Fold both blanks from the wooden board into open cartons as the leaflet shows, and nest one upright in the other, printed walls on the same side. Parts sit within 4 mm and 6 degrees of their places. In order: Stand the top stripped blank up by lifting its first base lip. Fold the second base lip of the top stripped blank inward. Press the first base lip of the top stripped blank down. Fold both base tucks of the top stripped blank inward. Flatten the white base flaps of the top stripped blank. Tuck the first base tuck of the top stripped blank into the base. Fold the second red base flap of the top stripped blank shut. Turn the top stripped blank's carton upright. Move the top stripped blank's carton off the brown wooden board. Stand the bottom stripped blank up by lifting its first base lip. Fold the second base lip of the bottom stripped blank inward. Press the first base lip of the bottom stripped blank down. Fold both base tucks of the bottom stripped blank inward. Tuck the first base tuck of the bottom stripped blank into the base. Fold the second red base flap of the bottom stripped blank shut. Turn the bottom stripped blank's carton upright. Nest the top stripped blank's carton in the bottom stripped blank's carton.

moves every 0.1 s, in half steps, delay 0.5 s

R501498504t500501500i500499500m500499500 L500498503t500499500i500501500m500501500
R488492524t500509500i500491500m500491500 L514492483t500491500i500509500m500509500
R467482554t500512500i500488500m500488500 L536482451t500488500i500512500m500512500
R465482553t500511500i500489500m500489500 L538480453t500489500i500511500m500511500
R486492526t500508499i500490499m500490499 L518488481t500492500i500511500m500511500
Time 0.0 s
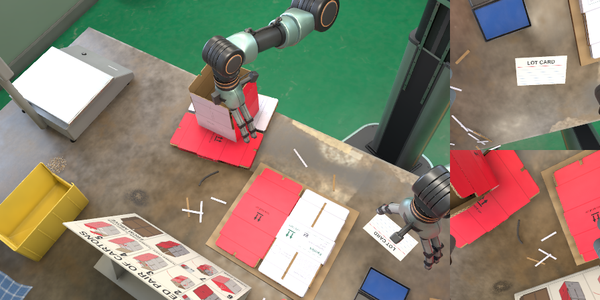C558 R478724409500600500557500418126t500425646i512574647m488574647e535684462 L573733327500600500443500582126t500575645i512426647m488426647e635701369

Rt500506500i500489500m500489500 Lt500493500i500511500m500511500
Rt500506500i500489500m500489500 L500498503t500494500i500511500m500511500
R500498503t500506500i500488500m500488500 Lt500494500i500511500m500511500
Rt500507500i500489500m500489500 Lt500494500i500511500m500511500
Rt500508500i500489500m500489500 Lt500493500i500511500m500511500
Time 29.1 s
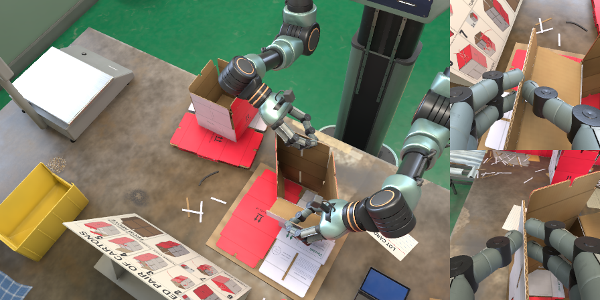C558 R525715383570550449449484415000t500491645i512507647m488505646e527717472 L512726335428567520535510593000t500504644i512491646m488491646e597703388

R505494516500498500500 L491492504
R510490527500496500500 L479488504
R504492524502494499500 L460492505
R493500519507492496500 L445500503502498499500
R493514522518490491500 L440510503502494499500
R500526529527490487500 L446522505500494500500t500474484i500528482
R506536532531492485500 L464524504498496501500
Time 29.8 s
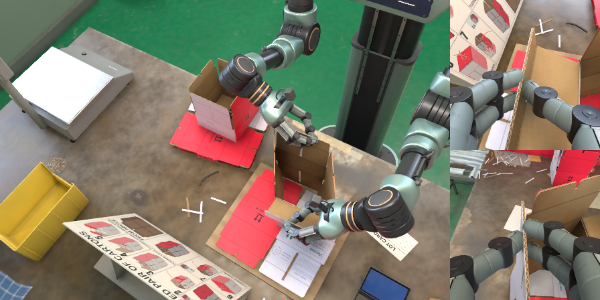C558 R526714384571550449450484415000t500492644i512506646m488505645e527717473 L510725335428567520535509593000t500504644i512491646m488492646e597702388

R513542530532494484500 L484518501497496502500
R515548526533498481500 L498518501497498502500
R510552519531500482500 L502520503497500502500
R504558509531500482500 L501518502
R500554500530500483500 L501516502498500501500
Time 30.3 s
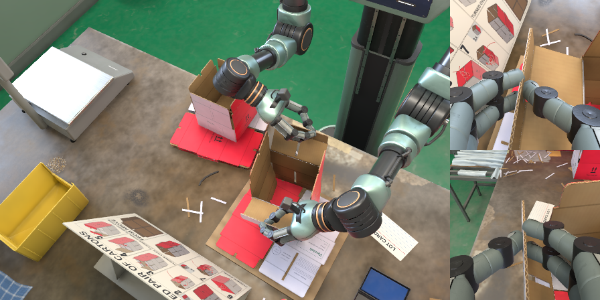C558 R525718391578550462456501410000t500492644i512506646m488505646e523717474 L496728335428567519532508594000t500505645i512491646m488492645e587697387

R500532500518502491500
R501510502
hold
L500498500498500501500
L500500500
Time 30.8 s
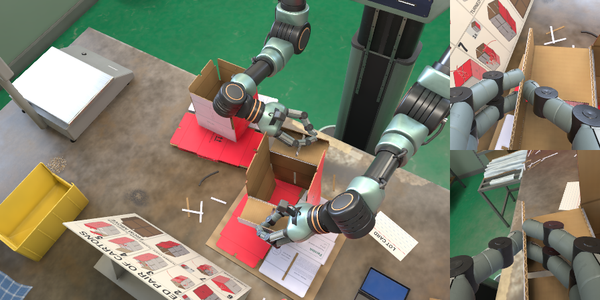C558 R527733396587544478460535415000t500492644i512506646m488505645e521717475 L495733335427567517531511594000t500505645i512491646m488492645e587697388

hold
R502504503503500498500
R502502503502500499500t500523487i500481490m500483491
R500496507491496504500t500508496i500493497m500494497 L505494497504496499500
R496488512479492509500t500499500i500501500m500501500 L510490493506492498500
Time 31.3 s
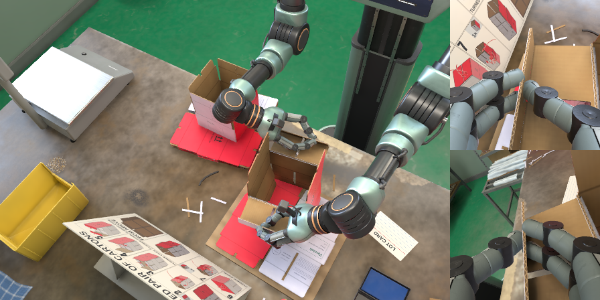C558 R527735395587544479460539417000t500492644i512506646m488505646e520717474 L495734335427567516531511594000t500505645i512491646m488492645e587697389

R493480514473490510500t500498500i500502500m500501500 L513488491508490497500
R494476516471490510500t500497500i500504500m500502500 L516488495508490497500
R494478513471490510500t500497500i500504500m500503500 L514486496508490497500
R493480512472488511500t500487500i500513500m500514500 L513490498509492496500
R491480508471486510500t500479500i500521500m500523500 L514490496509492496500
R490482507471486510500t500474500i500526500m500527500 L516488495508490497500
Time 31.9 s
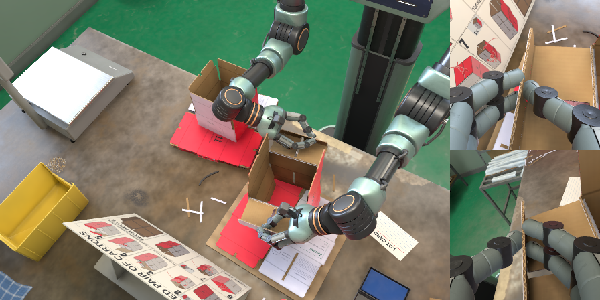C558 R526734396586546478462530413000t500491645i512506646m488507646e520717475 L496733334427567516529509595000t500505645i512492646m488492645e587698388

R490482507472486509500t500473500i500528500m500528500 L514488496509490499500
R488476510472488509500t500473500i500528500m500527500 L515490497509492499500
R475454516482494505500t500477500i500525500m500524500
R460436524493504500500t500486500
R435450526502520492500
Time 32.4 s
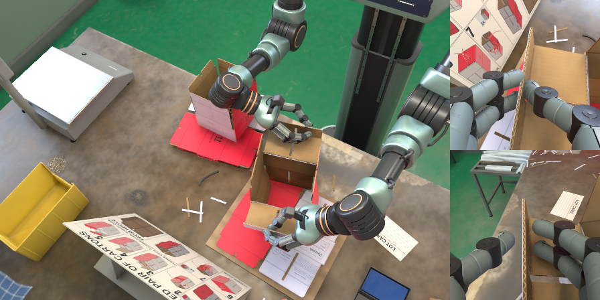C558 R524728399584548475470501404024t500478645i512518646m488519646e518718479 L499731332428568515520500598000t500505645i512492646m488492645e589698387

R417476526506534484500
R407492525508544480500 L501498504500498500500
R410500523508548480500
R411500518510550482500
R410500509510550482500
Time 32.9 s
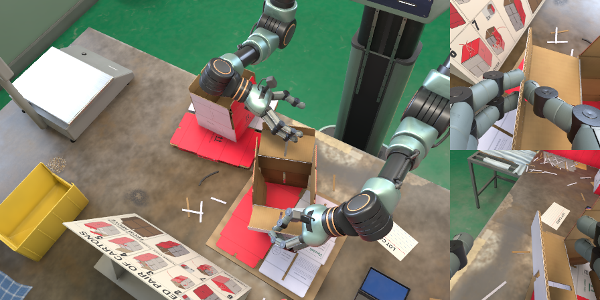C558 R518718403583548471477481405100t500441646i512557647m488557647e509717484 L502729331428568515515494599000t500505645i512492646m488492645e590699387

R412508498510552482500
R420522491509550485500
R442548488508546487500
R468568488506540491500
R491548494504524495500
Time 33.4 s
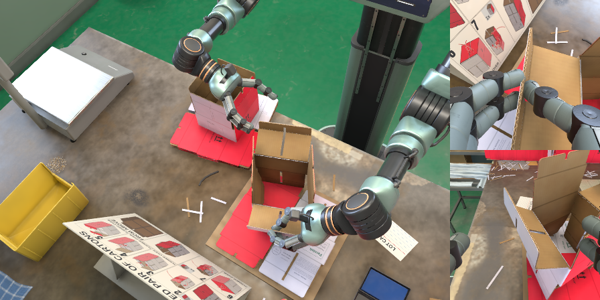C558 R493715408572539443440495420104t500439646i512560647m488560647e486706511 L502729332428568514514494599000t500505645i512492645m488492645e590699387

R502514499
L503498501
hold
hold
hold
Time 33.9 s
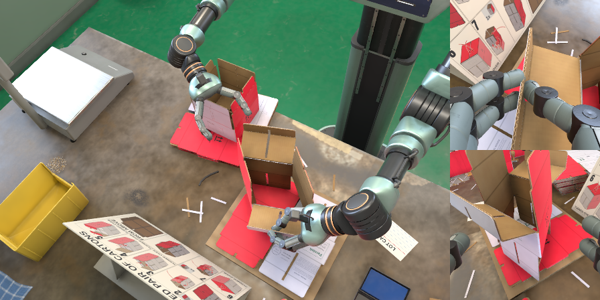C558 R473725405547536419412511454104t500439646i512560647m488560647e484701522 L502729332428568514514494599000t500505645i512492645m488492645e590699387

R506498501
L504496499
hold
Lm500524486
hold
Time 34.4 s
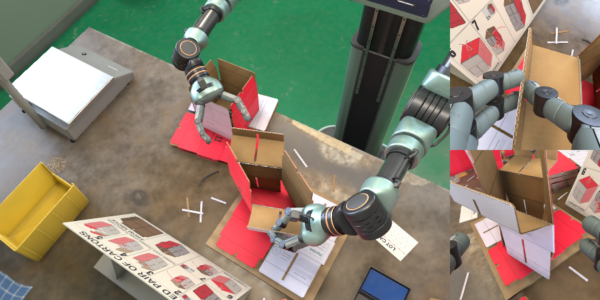C558 R473727405544536418411511457104t500439646i512560647m488560647e486702522 L502729331428568514514494599000t500505645i512492645m488492645e590699387

hold
R493470478503496505500
R484446453508490512500
R480442437513486513500
R482454428519486511500 L502500499
R489470421518486510500
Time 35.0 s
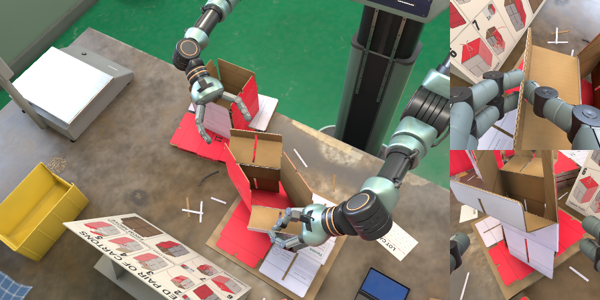C558 R473727405544536418411511457104t500439646i512560647m488560647e486702522 L502729331428568514514494599000t500505645i512492645m488492645e590699387

R495488420517488508500
R498500417514492507500
R498510425511494505500
R491506451507496503500
R480498477
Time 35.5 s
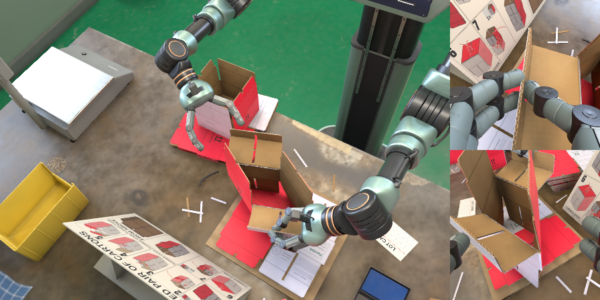C558 R469717392548547426414509449104t500439646i512560647m488560647e481705502 L502729331428568514514494599000t500505645i512492645m488492645e590699387

R475496490
R476496492
R485496495
R497496499
R513490506
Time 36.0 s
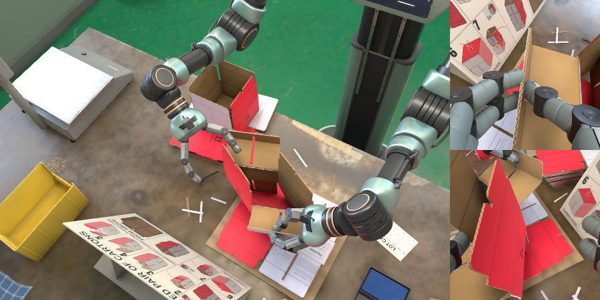C558 R466718372552557437418511443104t500439646i512560647m488560647e484703471 L502729331428568514514494599000t500505645i512492645m488492645e590699387

R522480515
R512462533
R499450546
R497464535
R500486514
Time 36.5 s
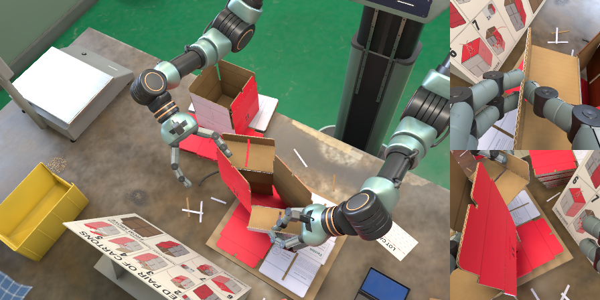C558 R461717370552558437418511444104t500439646i512560647m488560647e481700467 L502729331428568514514494599000t500505645i512492645m488492645e591699387

hold
hold
hold
hold
hold
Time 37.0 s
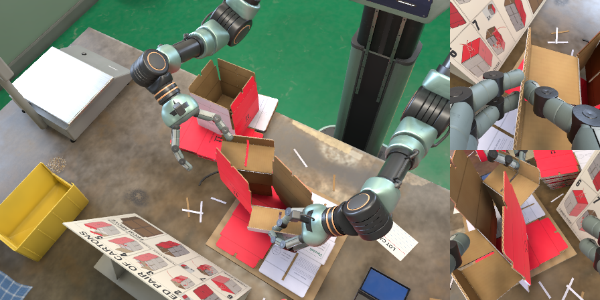C558 R463709377551558436418511444104t500439646i512560647m488560647e479701475 L502729331428568514514494599000t500505645i512492645m488492645e591699387

hold
hold
R517508467500498500500
R534518432499496498500
R542522418499488498500
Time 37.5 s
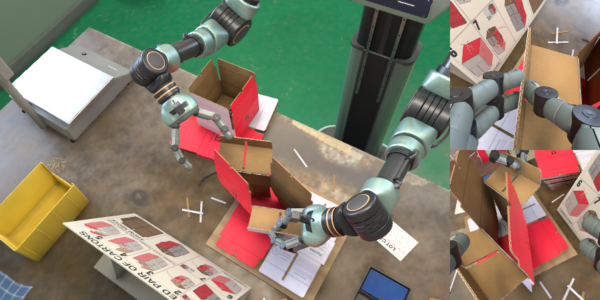C558 R463709377551558437418511444104t500439646i512560647m488560647e479701475 L502729331428568514514494599000t500505645i512492645m488492645e590699387

R543522419500480500500
R541520428501476502500
R537522433501476502500
R517514453499484503500
R496502476499494503500
